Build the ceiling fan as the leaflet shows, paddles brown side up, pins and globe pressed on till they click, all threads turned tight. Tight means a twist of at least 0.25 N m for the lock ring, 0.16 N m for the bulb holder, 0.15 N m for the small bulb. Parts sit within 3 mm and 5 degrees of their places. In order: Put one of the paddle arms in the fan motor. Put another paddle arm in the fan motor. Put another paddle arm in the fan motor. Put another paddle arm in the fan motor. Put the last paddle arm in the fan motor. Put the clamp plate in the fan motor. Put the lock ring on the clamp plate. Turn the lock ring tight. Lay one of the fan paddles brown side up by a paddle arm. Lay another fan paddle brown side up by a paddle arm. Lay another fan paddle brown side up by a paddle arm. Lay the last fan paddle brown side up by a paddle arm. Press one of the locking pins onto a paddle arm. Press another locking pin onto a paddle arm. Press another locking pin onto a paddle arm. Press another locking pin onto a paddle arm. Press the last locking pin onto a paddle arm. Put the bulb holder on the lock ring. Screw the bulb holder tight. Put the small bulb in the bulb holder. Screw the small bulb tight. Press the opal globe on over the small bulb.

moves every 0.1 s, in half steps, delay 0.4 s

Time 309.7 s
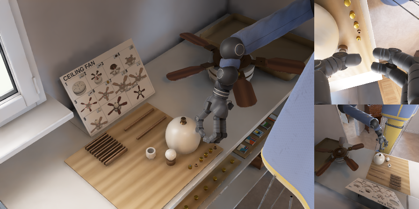C542 R536765492474589463552481417018t500479659i515520660m485519660e646668583

R493550495534454495500
R496556496532456497500
R498552496522470500500
R498546496512486501500
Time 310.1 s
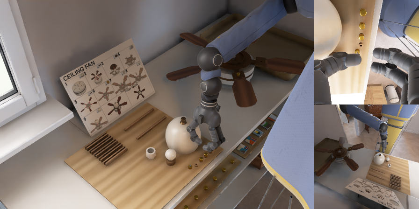C542 R535775492494597478578491438018t500479659i515520660m485519660e616661579

R500528496504494500500
R500510498
hold
hold
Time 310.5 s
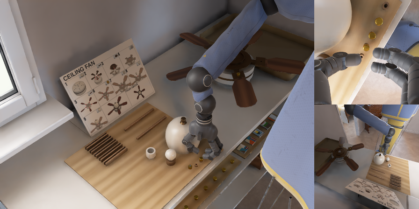C542 R534786493500600497592499461019t500479659i515520660m485519660e597660571

R498508496502502500500
R497520494
R499522494
R500516498
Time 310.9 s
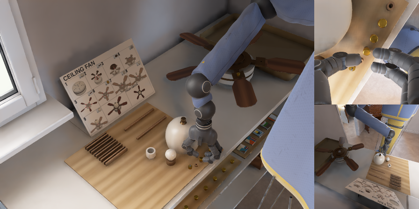C542 R534791493500600500594500465019t500479659i515520660m485519660e595662569

hold
R500500498
Rt500504500i500496500m500496500
Rt500505500i500495500
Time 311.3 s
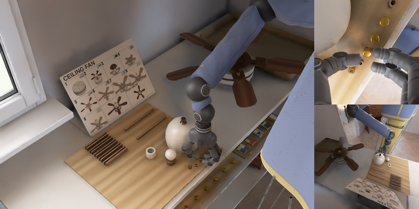C542 R533794492500600501594500465019t500479659i515520660m485519660e595665568

Rm500495500
Rt500504500i500495500m500495500
Rt500503500i500495500m500495500
Rt500498500i500500501m500495500
